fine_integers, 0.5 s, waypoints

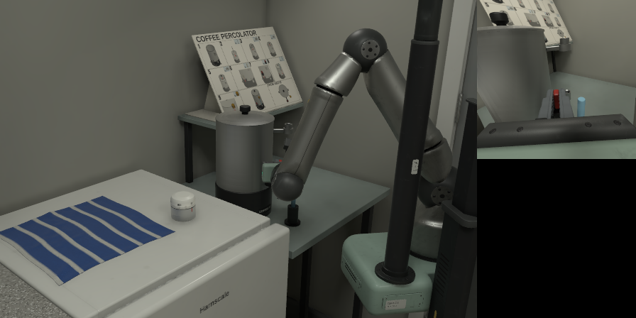R 308 336 185, 98 -15 -12, -16 -99 0, 9. Base. Camera -1017 660 686, 93 -14 -34, -15 -99 1
30787,33623,18461,22688,-1821,20164,884,0,0,0

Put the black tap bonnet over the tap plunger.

30857,33785,18157,20394,-5756,17970,2250,-7,-4,2
